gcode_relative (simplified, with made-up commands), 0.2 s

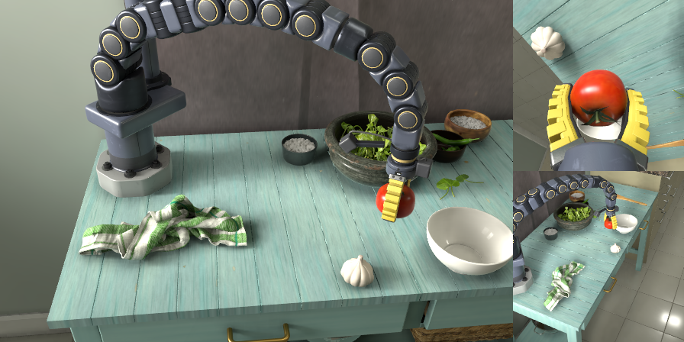R 548 147 118, 3 0 -100, -21 98 -1, 58. Camera 792 -528 669, -52 62 -58, 77 64 0

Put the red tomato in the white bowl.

G91 G1 X38.2 Y18.8 Z2.0 A1.8 B-6.9 C1.8 S50.4
